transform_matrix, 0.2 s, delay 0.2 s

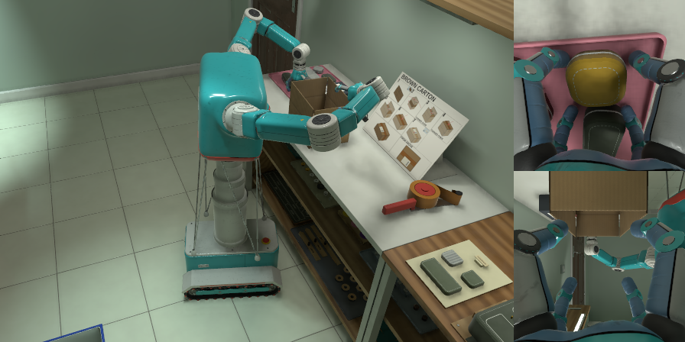R 451 -123 281, -18 79 -58, -78 24 58, 85, tips 0 -49 123, 49 0 123, 0 49 123, -49 0 123. L 368 432 18, 0 0 -100, -53 -85 0, 81, tips 0 47 123, 47 0 123, 0 -47 123, -47 0 123. Base. Camera -42 -1612 1112, 8 78 -61, 100 -9 2
right matrix: -0.596 -0.782 -0.185 0.451 -0.561 0.240 0.792 -0.123 -0.575 0.576 -0.581 0.281; gripper: 0.085; thumb: 0.000 -0.049 0.123; index: 0.049 0.000 0.123; middle: 0.000 0.049 0.123; ring: -0.049 0.000 0.123
left matrix: 0.847 -0.531 0.000 0.368 -0.531 -0.847 0.003 0.432 -0.001 -0.003 -1.000 0.018; gripper: 0.081; thumb: 0.000 0.047 0.123; index: 0.047 0.000 0.123; middle: 0.000 -0.047 0.123; ring: -0.047 0.000 0.123
base: 0.000 0.000 0.000

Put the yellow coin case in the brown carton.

right gripper: 0.086
left matrix: 0.847 -0.532 0.001 0.369 -0.532 -0.847 0.003 0.432 -0.001 -0.003 -1.000 0.017; gripper: 0.080; thumb: 0.000 0.045 0.123; index: 0.045 0.000 0.123; middle: 0.000 -0.045 0.123; ring: -0.045 0.000 0.123
